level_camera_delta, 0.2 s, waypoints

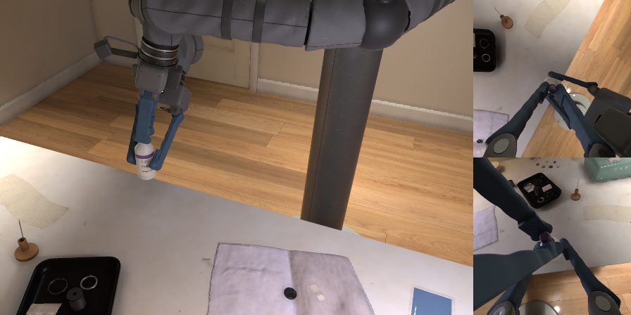R -178 521 694, -26 70 -66, -93 0 36, 35. L -173 456 697, -26 97 1, 6 0 100, 15. Camera 607, 1 59 80, 100 -1 0

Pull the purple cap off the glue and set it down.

R500500500501500500491 L500497500499500500486
